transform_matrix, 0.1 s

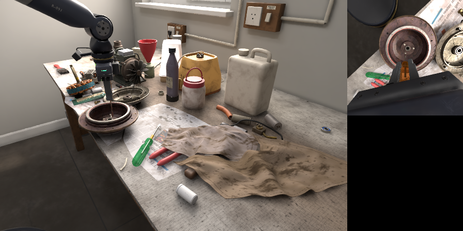R 582 10 139, 0 0 -100, 38 92 0, 19. Base. Camera 356 -702 461, 50 71 -49, 82 -57 0
matrix: -0.925 0.380 0.003 0.582 0.380 0.925 0.002 0.010 -0.001 0.003 -1.000 0.139; gripper: 0.019
base: 0.000 0.000 0.000

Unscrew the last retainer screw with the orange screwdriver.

matrix: -0.638 0.770 0.002 0.585 0.770 0.638 0.001 0.008 -0.001 0.002 -1.000 0.136; gripper: 0.000
